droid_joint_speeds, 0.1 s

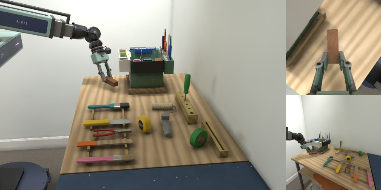R joints -17 74 28 25 -27 -66 79, 586 67 58, 28 -35 -89, -79 -61 -1, 27. Torso joints 691. Base. Camera 644 -1293 560, 8 91 -41, 100 -9 0

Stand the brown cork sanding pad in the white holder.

[0.35, 0.61, 0.025, 0.026, 0.85, -0.82, -0.18, 1.00, 0.000, 0.000, 0.000, 0.00]
